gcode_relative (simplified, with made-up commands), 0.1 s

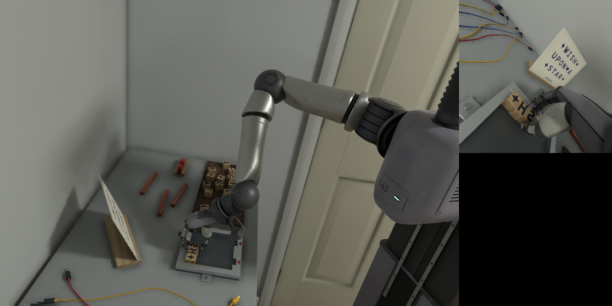R 491 -178 829, 5 -2 -100, 93 -36 5, 21, tips 13 22 104, 20 56 106, 6 56 105, -8 36 47. Base. Camera 681 500 1495, -30 -82 -48, -95 27 14

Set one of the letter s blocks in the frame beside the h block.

G91 G1 X0.0 Y0.0 Z0.0 A0.0 B0.0 C0.0 S24.2
M100 (thumb) -0.3 -1.6 0.3
M100 (index) 0.1 1.0 0.2
M100 (middle) 0.0 1.2 0.1
